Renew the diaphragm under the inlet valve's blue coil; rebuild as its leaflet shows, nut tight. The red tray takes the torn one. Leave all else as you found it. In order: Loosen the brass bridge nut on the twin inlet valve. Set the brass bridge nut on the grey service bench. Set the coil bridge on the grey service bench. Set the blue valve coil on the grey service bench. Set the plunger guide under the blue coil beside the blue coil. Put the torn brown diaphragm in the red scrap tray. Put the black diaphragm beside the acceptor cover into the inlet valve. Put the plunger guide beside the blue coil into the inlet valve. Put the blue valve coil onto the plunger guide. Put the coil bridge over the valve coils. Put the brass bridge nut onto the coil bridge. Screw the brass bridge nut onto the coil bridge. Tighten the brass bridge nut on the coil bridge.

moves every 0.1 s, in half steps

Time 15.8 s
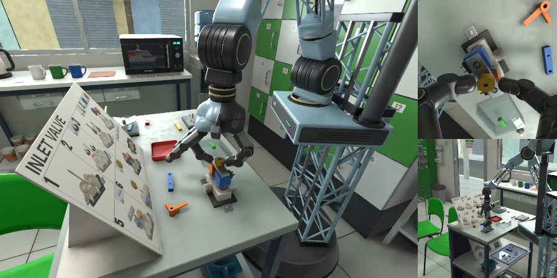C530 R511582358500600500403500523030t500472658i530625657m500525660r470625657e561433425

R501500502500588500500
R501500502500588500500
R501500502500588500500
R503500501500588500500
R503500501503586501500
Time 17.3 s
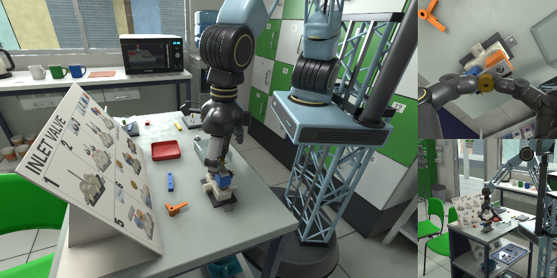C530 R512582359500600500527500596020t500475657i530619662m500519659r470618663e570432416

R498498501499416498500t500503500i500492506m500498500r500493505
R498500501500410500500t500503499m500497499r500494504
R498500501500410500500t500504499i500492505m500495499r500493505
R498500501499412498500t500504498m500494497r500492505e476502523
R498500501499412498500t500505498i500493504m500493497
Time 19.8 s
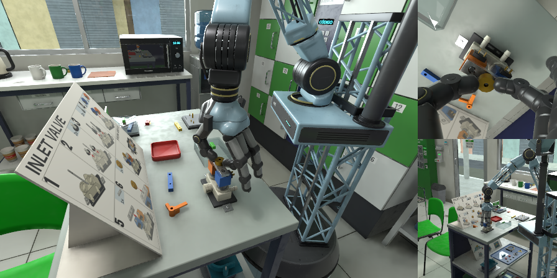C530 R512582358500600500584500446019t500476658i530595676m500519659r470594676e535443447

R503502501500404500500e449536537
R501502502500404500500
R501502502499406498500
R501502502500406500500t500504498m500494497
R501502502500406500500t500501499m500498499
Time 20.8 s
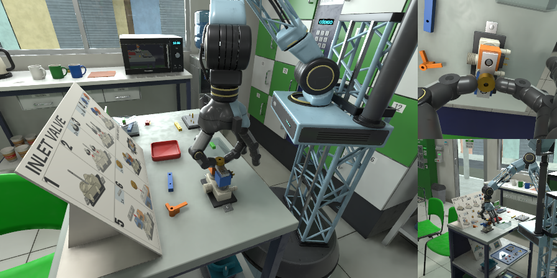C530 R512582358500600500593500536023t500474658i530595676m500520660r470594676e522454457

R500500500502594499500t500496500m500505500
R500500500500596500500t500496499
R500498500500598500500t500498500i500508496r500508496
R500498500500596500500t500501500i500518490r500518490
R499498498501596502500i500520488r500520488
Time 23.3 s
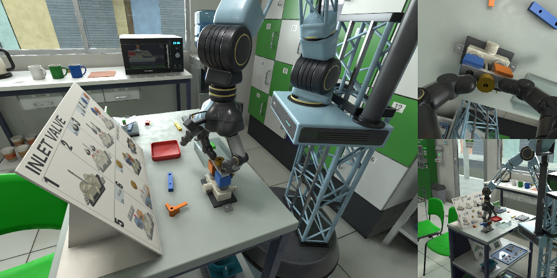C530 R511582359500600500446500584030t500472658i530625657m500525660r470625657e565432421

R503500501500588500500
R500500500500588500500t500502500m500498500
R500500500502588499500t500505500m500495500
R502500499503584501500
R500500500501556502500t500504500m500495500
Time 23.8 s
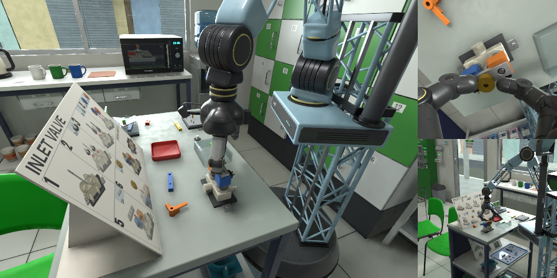C530 R512582359500600500527500596024t500475658i530625657m500522660r470625657e570432416

R501500502500522500500t500498500m500495500
Rt500500499i500499501m500498499r500498501
Rt500503498i500493506m500495497r500494505
R500500500500496500500t500506497m500494496r500493506
R500498500500468500500i500492506r500492506
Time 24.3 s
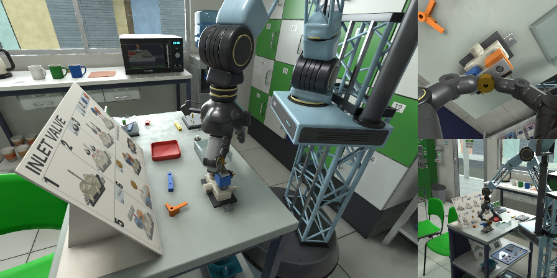C530 R512582359500600500536500593021t500475658i530622660m500519659r470621659e570432415

R500498500500434500500t500506498i500492506m500493497r500492506
R498498501498416501500i500492506r500492506e480500522
R498500501498410501500i500492505r500492505
R498500501499410498500t500505498i500492505m500492497r500492505
R500500500499412498500i500492505r500492505
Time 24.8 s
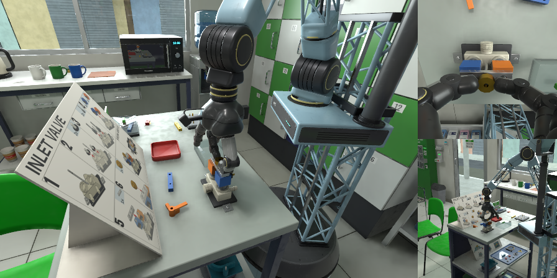C530 R511582359500600500469500595019t500476657i530609668m500519659r470609668e566432420

R498500501500412500500i500492505r500492505
R498500501500412500500i500492505r500492505
R500500500499412498500i500493503r500492504
R500500500499412498500
R500500500500410500500
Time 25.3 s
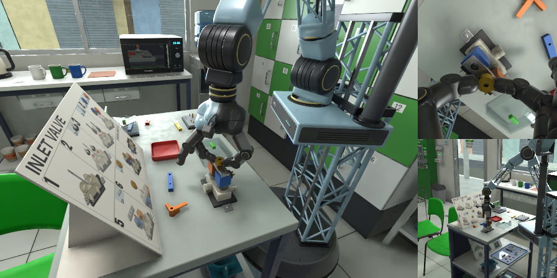C530 R511582358500600500408500540019t500476658i530598675m500518659r470598675e561433424

R499500498500408500500i500497501m500493497r500498501
R500500500499408498500
R500500500499408498500e472506525
R500500500499408498500
R502500499499408498500
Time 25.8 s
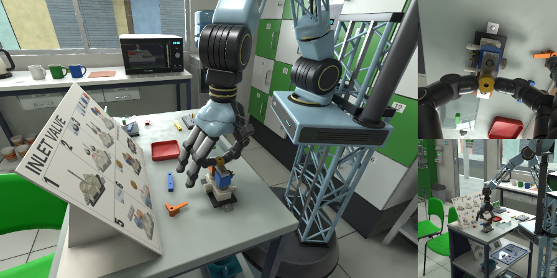C530 R511582358500600500416500446019t500476658i530595676m500519659r470595676e555434430

R502500499500408500500
R502500499500406500500
R502500499499406498500
R502500499499408498500
R502500499500408500500e466514531
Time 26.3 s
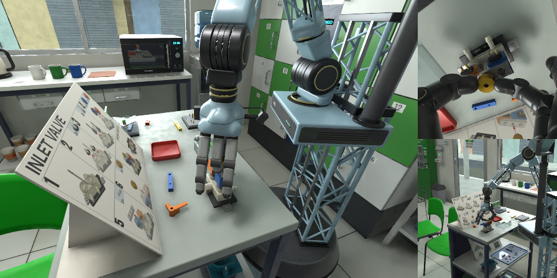C530 R511582358500600500489500401019t500476658i530594676m500518659r470595676e548437436

R502500499500406500500
R503500501499404498500
R503500501500402500500
R501500502500402500500
R503502501500404500500
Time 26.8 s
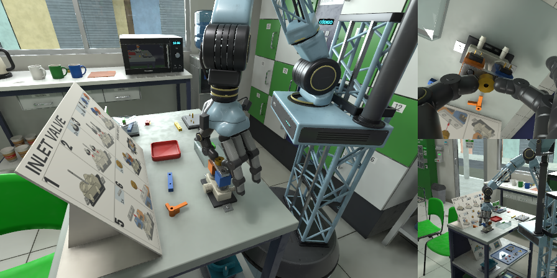C530 R512582358500600500566500425019t500476658i530594676m500518659r470595676e538442445

R501500502500404500500
R501500502500404500500e450534539
R501502502499404498500
R501500502499406498500
R501500502500406500500t500504498m500495498
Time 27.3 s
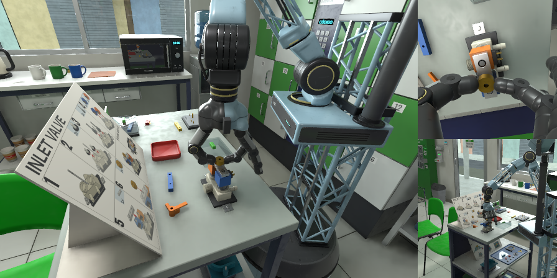C530 R512582358500600500599500517019t500476658i530594676m500518659r470595676e525451455

R501502502500408500500t500501499m500498499
R501502502498414501500t500499500m500501500
R500500500498472501500
R502500499500546500500t500499500m500501500
R504500498502584499500t500499500m500501500e537462472
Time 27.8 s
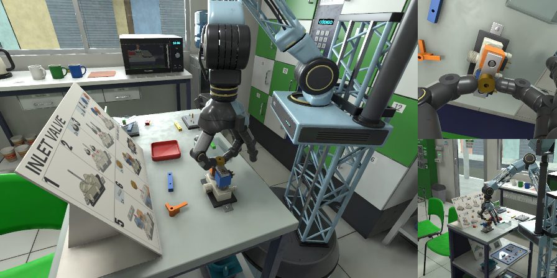C530 R512582358500600500586500552022t500475658i530594676m500520660r470595676e520456459

R502500499502594499500t500497500m500503500
R498500501500596500500t500496500m500504500
R500498500501596502500t500496500m500503500
R502498499500596500500t500499500i500510495m500503500r500510495
R499500498500596500500t500501500i500520489r500517491e540472468
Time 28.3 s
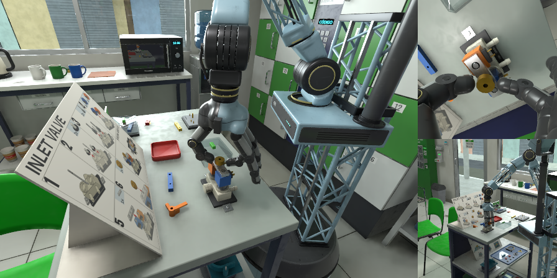C530 R512583358500600500593500464030t500470658i530596675m500524660r470597676e533445449

R498500501500596500500i500520489r500517490
R499498498500598500500i500516490r500515490
R499498498500598500500i500512491r500512491
R498500501502596499500i500509493r500511491
R498500501502596499500i500506495
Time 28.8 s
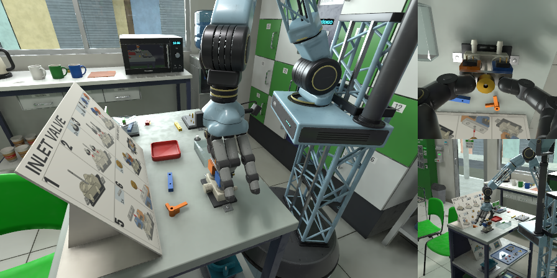C530 R512583358500600500526500403030t500472658i530621660m500525660r470620661e543439440

R498498501501594502500i500503497r500504496
R500498500501592502500
R500500500500592500500i500501499r500502499e523490479
R498500501500592500500
R497500504500592500500
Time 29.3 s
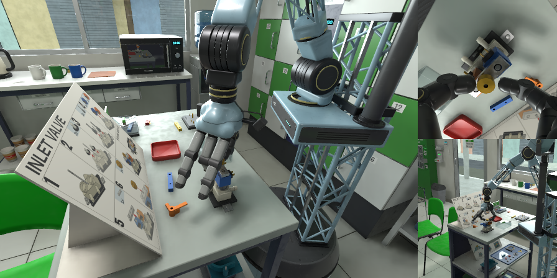C530 R511583358500600500448500415030t500472658i530625657m500525660r470625657e552435433

R501498502501592502500
R500500500501592502500
R500500500500590500500
R499500503500590500500
R499498503500592500500
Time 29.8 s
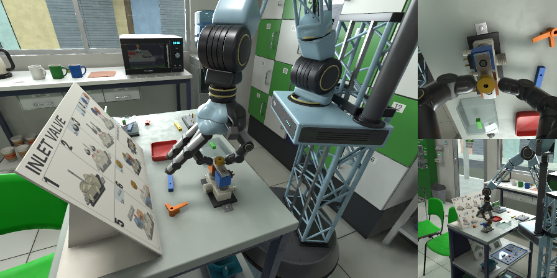C530 R511582358500600500400500495030t500472658i530625657m500525660r470625657e559433426

R501498502500592500500
R501500502501590502500
R501500502501588502500
R503500501500588500500e514498488
R501500502500588500500
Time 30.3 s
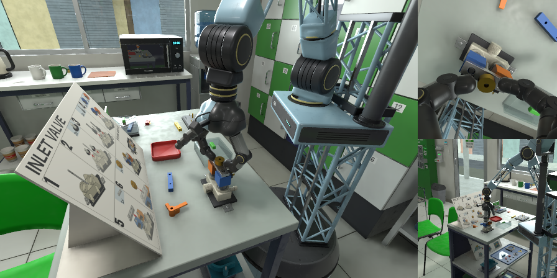C530 R511582359500600500432500574030t500472658i530625657m500525660r470625657e564432422

R501500502502588499500
R502500499502588499500
R500500500501588502500t500502500m500498500
R501498502501588502500t500505500m500495500
R503498501501584502500
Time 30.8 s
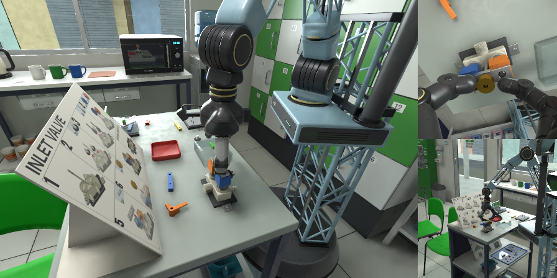C530 R511582359500600500511500599027t500473658i530625657m500524660r470625657e569432417

R502500499500556500500t500504500m500495500
R500500500500522500500t500498500m500495500
Rt500500499i500499501m500498499r500499501
Rt500502498i500495504m500496497r500495504
R500500500500496500500t500504498i500493506m500496497r500493506
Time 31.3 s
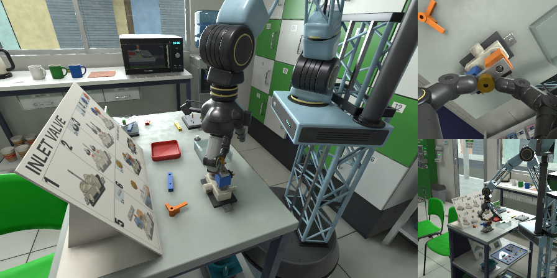C530 R512582359500600500536500593022t500474658i530624658m500520660r470624658e571432416

R500500500500468500500t500502499i500493506m500499499r500493506
R498498501500434500500t500503499i500492506m500497499r500492506
R498498501500416500500i500492506r500492506
R498500501499410498500t500503499i500492506m500496499r500492506
R500500500499412498500t500504499i500492505m500495499r500492505
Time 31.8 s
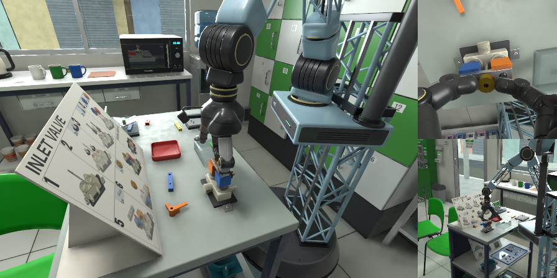C530 R511582359500600500486500599021t500475657i530613666m500519659r470613666e567432419

R498500501500412500500i500492505m500494498r500492505
R500500500500412500500t500505498i500494504m500493497e478502523
R500500500499412498500i500493504r500493504
R498500501499412498500t500506498m500492497r500494503
R500500500500410500500i500497501
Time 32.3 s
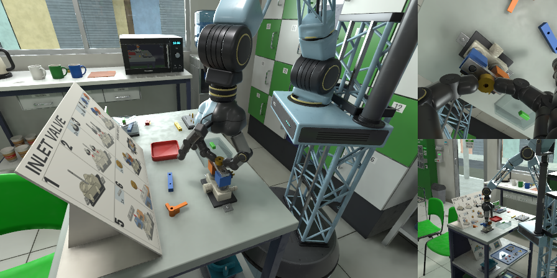C530 R511582358500600500412500547019t500476657i530601674m500518659r470601673e562433424

R500500500499408498500i500497501r500496502
R500502500499408498500i500497501r500496502
R500502500497408499500i500496502r500496502
R500500500499408498500i500496502
R500502500500408500500
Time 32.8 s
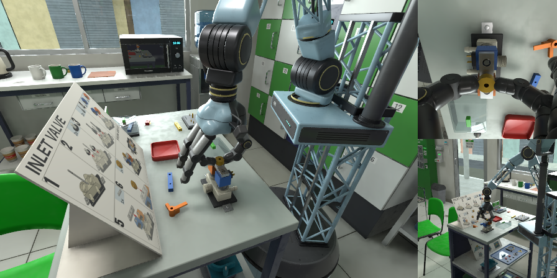C530 R511582358500600500405500470019t500476657i530597675m500519659r470596676e556434429

R501502497500408500500
R502500499499408498500
R502502499499408498500
R502502499500408500500e467512528
R502502499500408500500
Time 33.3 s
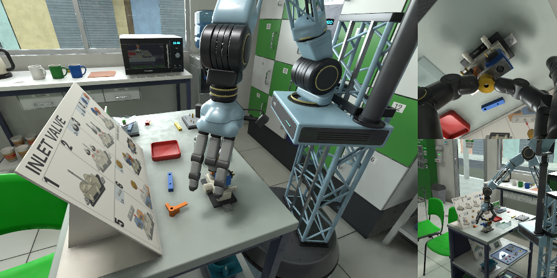C530 R511582358500600500471500404019t500476658i530595676m500519659r470596676e549436435

R502502499499406498500
R502502499499404498500
R502502499500404500500
R503502501500404500500
R503502501500402500500
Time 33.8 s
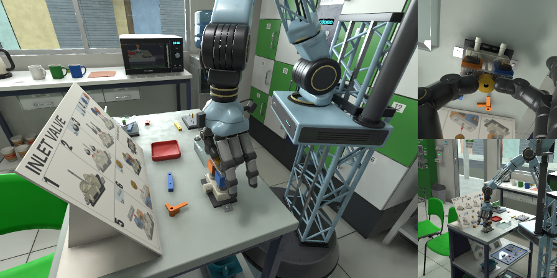C530 R512582358500600500559500419019t500476658i530595676m500519659r470596676e540440443

R503502501500402500500
R503502501500404500500e452532538
R501502502500404500500
R501502502499404498500
R503502501500402500500
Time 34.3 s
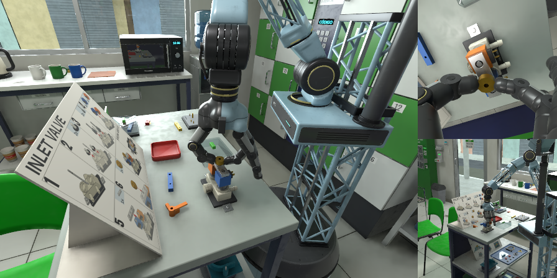C530 R512582358500600500600500499019t500476658i530595676m500518659r470596676e528449453

R501502502500402500500t500504499m500494498r500499500
R501502502500406500500t500501499m500498499r500499500
R501502502500416500500t500499500m500501500r500501500
R503502501500478500500r500501500
R502504499500552500500t500499500m500501500e519478484
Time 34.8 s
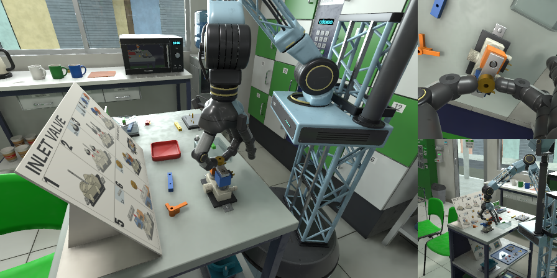C530 R512582359500600500578500563022t500475658i530595676m500520660r470596676e519458460

R504502498500588500500t500499500m500501500
R502500499500594500500t500496500m500503500
R500498500500594500500t500496499m500504499
R502498499502596499500t500496499
R500498500502598499500t500499500i500508496m500503500r500508496
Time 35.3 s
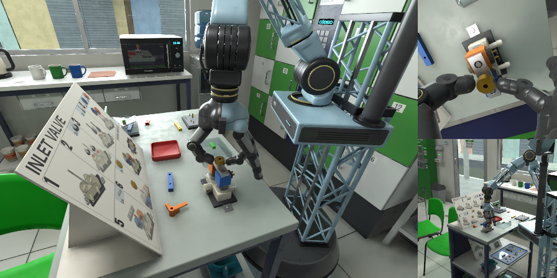C530 R512583358500600500599500489028t500471658i530595676m500523659r470596676e530447451

R499498498500596500500t500501501i500517491r500516491
R499498498500596500500i500523486r500517490e541476470
R498500501500596500500t500502500i500519486r500515490
R497500499500596500500i500511492r500512491
R500498500501596502500i500508493r500511491
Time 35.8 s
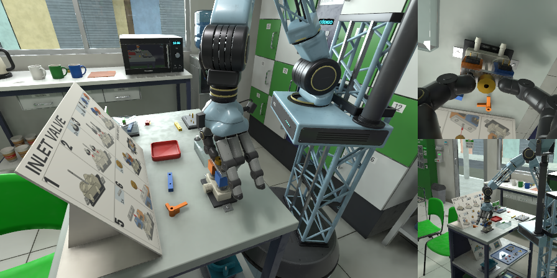C530 R512582358500600500542499409030t500472658i530619662m500525660r470616664e542440442

R500500500503596501500
R498500501502594499500i500503497r500505496
R496498500500592500500
R498498501500592500500i500501499e526490480
R501500502501592502500
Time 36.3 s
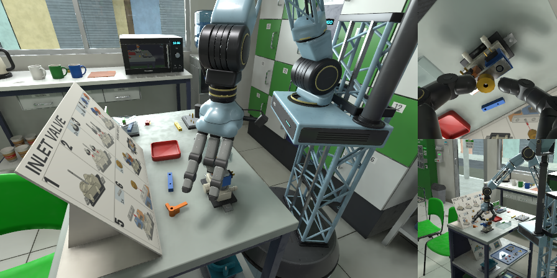C530 R511582358500600500462500407030t500472658i530624657m500525660r470625657e551436434

R499500503501592502500
R501500502500592500500
R498498501500592500500
R498500501501592502500
R501500502501592502500
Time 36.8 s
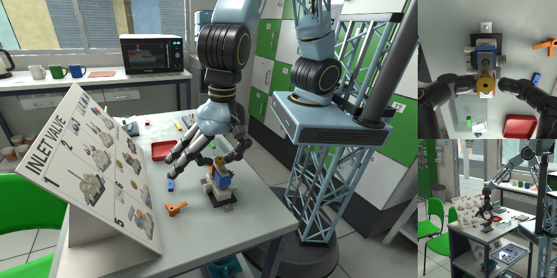C530 R511582358500600500402500480030t500472658i530624657m500525660r470625657e558434427

R501500502500592500500
R501498502500590500500
R501498502501590502500e516496487
R501500502501588502500
R501500502500588500500
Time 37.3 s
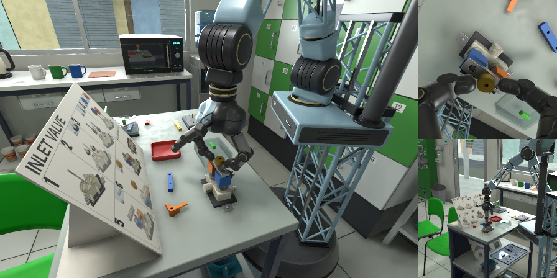C530 R511582359500600500422500562030t500472658i530624657m500525660r470625657e563432423

R503500501500588500500
R503500501501588502500
R501500502501588502500
R500500500500588500500t500502500m500498500
R500498500500588500500t500505500m500496500
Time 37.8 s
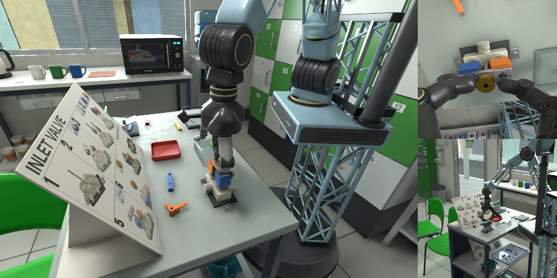C530 R512582359500600500496500600029t500472658i530624657m500525660r470625657e568432418

R500498500500584500500
R502500499500554500500t500504500m500496500
Rt500498500m500496501
R499500503m500499501
Rt500501499i500499501m500498499
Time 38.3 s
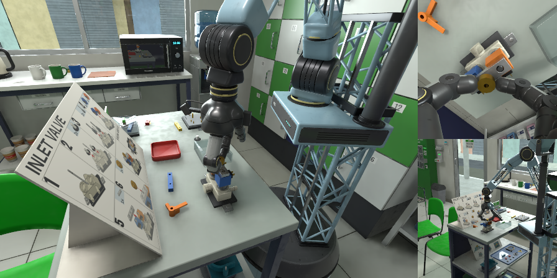C530 R512582359500600500536500593023t500474658i530624657m500520661r470625657e570432416

R500500500500494500500t500505498i500495504m500496497r500496503
R500500500500466500500t500507497i500493506m500492495r500492507
R499498503500430500500t500505498i500492506m500494497
R499498503500412500500i500492506m500494498r500492506
R498498501500410500500t500505498i500492506m500494498r500492506
